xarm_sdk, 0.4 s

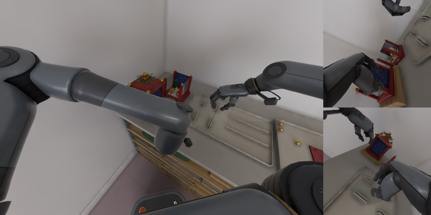R 430 -347 148, 5 6 -100, 65 76 8, 21, tips 17 28 123, 25 66 125, 6 66 124, -13 40 67. L 456 -85 146, 61 21 -76, -74 48 -46, 17, tips 17 -23 124, 25 -69 125, 6 -44 75, -13 -40 67. Base. Camera 129 -15 517, 68 -13 -72, -18 -98 0
right.set_servo_cartesian([430.3, -346.9, 147.6, 175.5, 0.0, 139.4])
right.set_gripper_position(190)
right.move_thumb(17.2, 27.8, 123.3)
right.move_index(25.2, 65.9, 124.8)
right.move_middle(5.6, 65.5, 124.2)
right.move_ring(-13.1, 40.2, 66.7)
left.set_servo_cartesian([456.3, -85.4, 146.0, -148.7, 27.0, -107.7])
left.set_gripper_position(148)
left.move_thumb(17.0, -23.1, 123.8)
left.move_index(25.5, -68.7, 124.7)
left.move_middle(5.6, -43.8, 75.2)
left.move_ring(-13.1, -40.4, 66.8)
base.move(0.0, 0.0, 0.0)

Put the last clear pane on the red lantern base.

right.set_servo_cartesian([430.9, -350.4, 127.1, 175.5, 0.0, 140.4])
right.set_gripper_position(156)
right.move_thumb(17.2, 29.8, 123.3)
right.move_index(25.2, 63.9, 124.8)
right.move_middle(5.6, 64.5, 124.2)
right.move_ring(-13.2, 40.5, 65.9)
left.set_servo_cartesian([456.6, -85.5, 145.7, -148.7, 27.0, -107.7])
left.set_gripper_position(147)
left.move_thumb(17.1, -23.1, 123.0)
left.move_index(25.3, -68.9, 124.7)
left.move_middle(5.6, -43.8, 75.3)
left.move_ring(-13.2, -39.7, 66.4)
